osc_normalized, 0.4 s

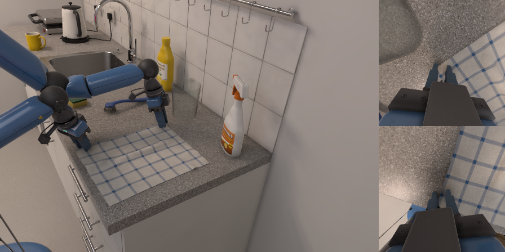R 411 263 18, 10 33 -94, 96 -28 0, 21. L 630 486 17, 26 1 -97, 3 -100 0, 21. Camera 878 -470 631, -12 84 -53, 98 19 7

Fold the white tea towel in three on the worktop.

[0.001, 0.000, -0.032, 0.000, 0.000, 0.000, 0.69, -0.003, -0.003, -0.031, 0.000, 0.000, 0.000, 0.73]
